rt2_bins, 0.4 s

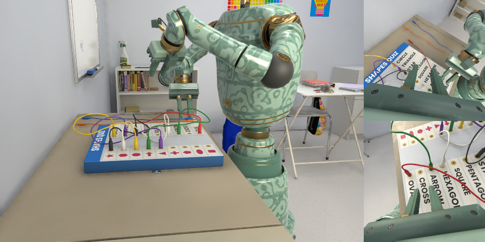R 401 94 87, 19 58 -79, 95 -31 0, 22. L 523 138 252, 10 -69 -71, -99 -14 0, 30. Base. Camera 859 1096 359, -39 -88 -26, -91 40 1

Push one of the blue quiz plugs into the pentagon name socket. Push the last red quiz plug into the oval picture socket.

0 178 65 131 75 145 181 185 133 119 129 134 129 119 184 128 128 128
